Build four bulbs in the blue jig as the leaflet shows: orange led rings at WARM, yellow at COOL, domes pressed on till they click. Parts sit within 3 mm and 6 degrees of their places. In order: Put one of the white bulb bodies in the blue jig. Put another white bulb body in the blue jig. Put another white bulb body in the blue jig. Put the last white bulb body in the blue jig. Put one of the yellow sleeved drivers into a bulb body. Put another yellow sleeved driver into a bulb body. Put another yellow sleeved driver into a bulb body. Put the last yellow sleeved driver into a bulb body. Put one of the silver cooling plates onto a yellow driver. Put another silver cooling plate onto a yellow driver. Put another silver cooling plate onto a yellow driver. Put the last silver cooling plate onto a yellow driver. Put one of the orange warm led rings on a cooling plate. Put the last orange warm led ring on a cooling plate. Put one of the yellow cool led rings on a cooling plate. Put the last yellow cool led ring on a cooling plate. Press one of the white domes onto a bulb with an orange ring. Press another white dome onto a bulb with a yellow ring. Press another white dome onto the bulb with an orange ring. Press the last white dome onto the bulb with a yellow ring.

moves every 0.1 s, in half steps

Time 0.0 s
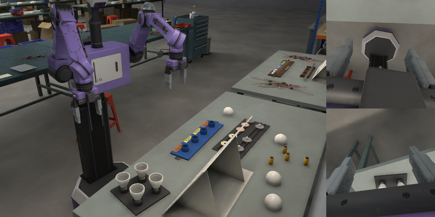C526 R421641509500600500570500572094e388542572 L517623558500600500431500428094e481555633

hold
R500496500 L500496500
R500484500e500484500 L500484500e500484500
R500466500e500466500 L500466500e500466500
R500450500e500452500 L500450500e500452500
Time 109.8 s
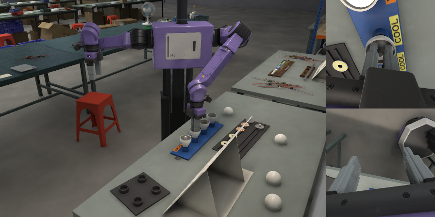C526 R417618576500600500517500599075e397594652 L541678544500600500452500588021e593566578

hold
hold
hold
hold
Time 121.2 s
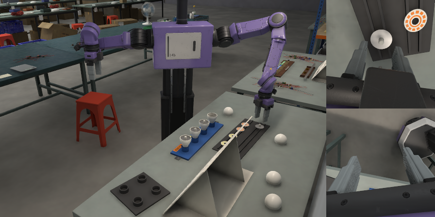C526 R417618576500600500517500599075e397594652 L634681576500600500454500589046e656562625

L501546504
L500548500e500530478
L500540500e500526482
L500530500e499520485
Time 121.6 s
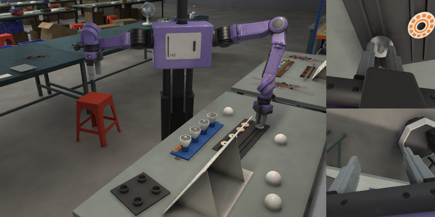C526 R417618576500600500517500599075e397594652 L634690577500600501453499588023e656567621

Le499508494
L500506500
hold
hold
L500500500500500500484
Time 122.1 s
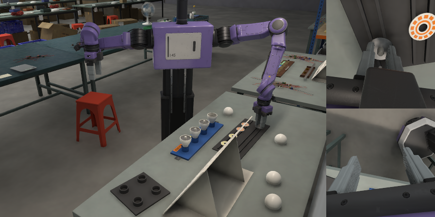C526 R417618576500600500517500599075e397594652 L634692577500600500454500589023e656568620

hold
hold
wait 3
L500480500
L496460501
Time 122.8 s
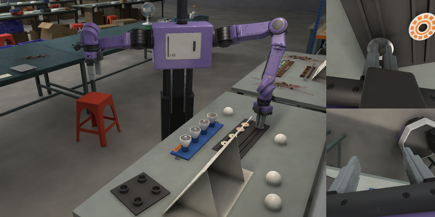C526 R417618576500600500517500599075e397594652 L634691577500600500454500589011e656567620

L479440502e499464524
L456434504e491458513
L424438503e480454490
L398448502e470458468
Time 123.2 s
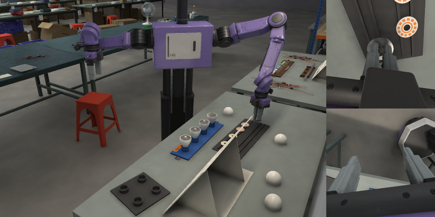C526 R417618577500600500517500599075e397594652 L627680577500600500453500588011e655560623

L381462503500502500500e459462447
L373470504e450468435
L371476505e441472427
L371478505e435478426
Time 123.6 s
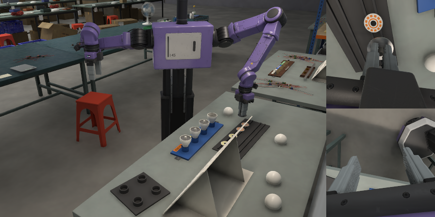C526 R417618576500600500517500599075e397594652 L605673578501600500454500589011e645553612

L370476507e428478429
L371474511e423478434
L375474516e420478441
L384476520e422482450
